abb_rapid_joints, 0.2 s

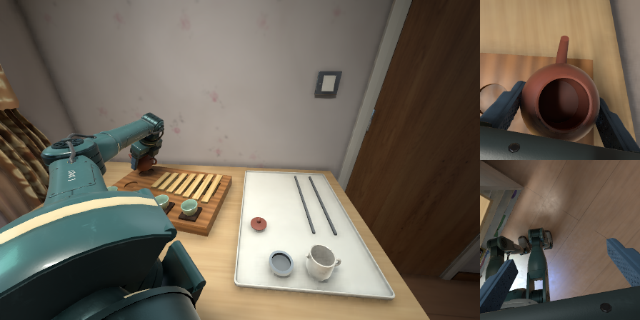R joints -4 122 30 109 -51 100 -148, 336 -344 1115, 0 0 -100, 0 -100 0, 110. L joints 100 95 -102 55 -120 81 79, 211 844 894, -23 46 -86, 89 45 0, 80. Torso joints 314. Base. Head 50 29. Camera 88 69 1269, 57 67 -48, 76 -65 0
T_ROB_R: MoveAbsJ [-4.2,121.6,30.3,109.0,-51.5,100.1,-147.6], vmax, fine, tool0;
T_ROB_R: g_MoveTo 110.0;
T_ROB_L: MoveAbsJ [100.3,95.2,-101.9,54.8,-119.9,81.4,79.2], vmax, fine, tool0;
T_ROB_L: g_MoveTo 80.4;
Set_torso [313.8];
Set_base [0.0,0.0,0.0];
Set_head [49.5,28.7];

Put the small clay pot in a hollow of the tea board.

T_ROB_L: MoveAbsJ [99.2,94.8,-103.2,53.9,-117.4,79.7,79.0], vmax, fine, tool0;
T_ROB_L: g_MoveTo 70.7;
Set_base [0.1,-0.1,0.0];
Set_head [49.6,28.7];
